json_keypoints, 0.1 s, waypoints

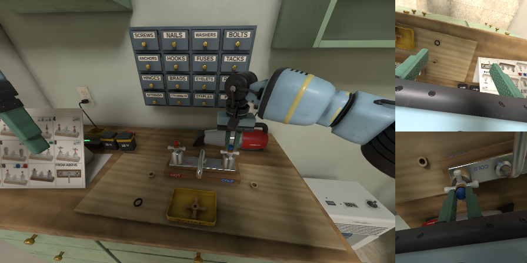R 572 -61 158, 0 0 -100, 0 100 0, 17. L 321 345 323, 0 0 -100, 0 100 0, 110. Base. Head 7 32. Camera 188 11 454, 84 11 -54, 12 -99 0
{"right": {"points": [572.8, -61.1, 278.2, 572.5, -80.0, 158.3, 572.4, -43.0, 158.2]}, "left": {"points": [320.4, 344.7, 443.1, 320.5, 409.6, 323.1, 320.7, 279.6, 323.2]}, "base": [0.0, 0.0, 0.000], "head": [0.125, 0.567]}

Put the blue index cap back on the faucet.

{"right": {"points": [572.3, -61.0, 278.2, 572.3, -87.0, 158.3, 572.6, -36.0, 158.1]}, "left": {"points": [320.7, 344.7, 442.9, 320.8, 409.7, 322.9, 321.0, 279.7, 323.0]}, "base": [0.0, -0.1, 0.000], "head": [0.135, 0.555]}
